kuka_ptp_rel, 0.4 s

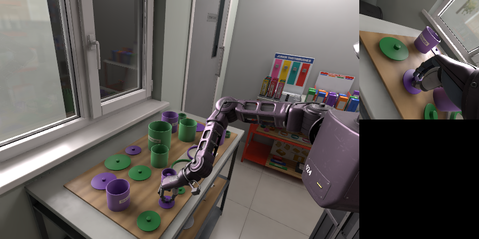R joints 81 34 -121 101 23 -56 103, 531 -106 32, 8 0 -100, 100 0 8, 10, tips 13 27 105, 21 49 106, 5 50 106, -8 34 55, -18 33 50. Torso joints 738. Base. Camera 474 487 667, 6 -90 -43, -99 -11 9

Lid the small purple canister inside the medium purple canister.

PTP_REL {A1 1.15, A2 0.52, A3 0.27, A4 1.44, A5 1.04, A6 -0.78, A7 -0.62}
GRIP(0.0)
SET_thumb({thumb_x 0.9, thumb_y 10.9, thumb_z -4.7})
SET_index({index_x -0.9, index_y -4.1, index_z -2.6})
SET_middle({middle_x 0.1, middle_y -2.1, middle_z -2.2})
SET_ring({ring_x 0.0, ring_y 0.0, ring_z -2.1})
SET_little({little_x 0.8, little_y 0.0, little_z -2.1})
